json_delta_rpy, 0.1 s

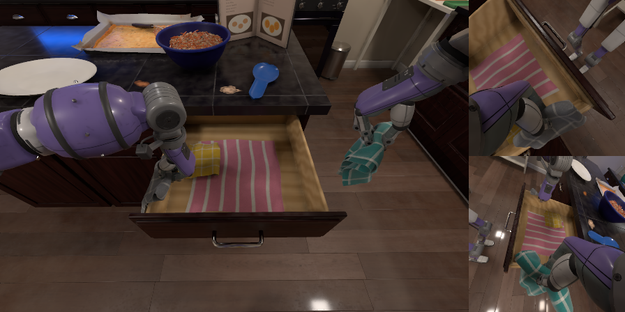R 412 -271 1042, -16 -30 -94, 44 83 -34, 0, tips 21 35 125, 21 51 126, 3 47 124, -13 47 122. L 429 184 886, 0 68 -73, 0 73 68, 0, tips 13 -41 123, 17 -56 126, 3 -54 124, -12 -49 121. Base. Head 0 52. Camera 158 0 1318, 62 0 -78, 0 -100 0

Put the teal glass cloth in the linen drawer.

{"left": {"position": {"x": 0.3, "y": -5.6, "z": -5.7}}}
